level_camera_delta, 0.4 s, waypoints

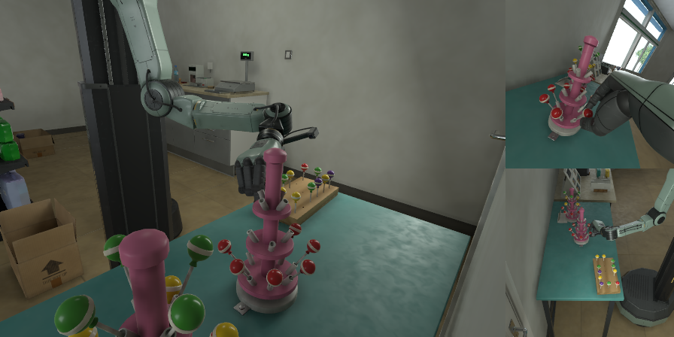R 36 287 543, 6 87 -49, -55 -38 -74, 11, tips 20 33 148, 21 72 150, 8 54 75, -14 51 67. Base. Camera 418, 1 35 94, 100 -3 0

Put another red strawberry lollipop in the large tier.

R500503498500500500489t501510498i501490497m500500501r500500500 B500500500
